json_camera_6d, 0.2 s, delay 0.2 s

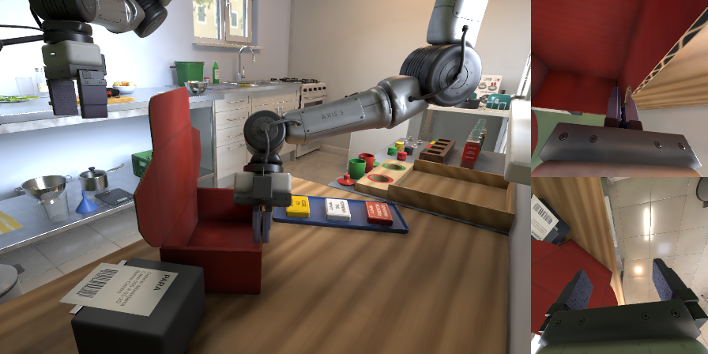R -319 -116 530, -1 97 26, -81 -16 56, 94. L -7 98 519, -3 99 -16, 100 3 -1, 3. Camera 346, 3 -93 -36
{"right": {"position": [-0.319, -0.116, 0.530], "rotation": [-0.585, 0.204, -0.785, -0.811, -0.160, 0.563], "gripper": 0.094}, "left": {"position": [-0.007, 0.098, 0.519], "rotation": [0.005, 0.163, 0.987, 1.000, 0.029, -0.010], "gripper": 0.003}}

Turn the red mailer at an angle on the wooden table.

{"right": {"position": [-0.319, -0.115, 0.530], "rotation": [-0.585, 0.204, -0.785, -0.811, -0.160, 0.563], "gripper": 0.094}, "left": {"position": [0.016, 0.089, 0.544], "rotation": [-0.178, 0.159, 0.971, 0.981, -0.047, 0.187], "gripper": 0.004}}
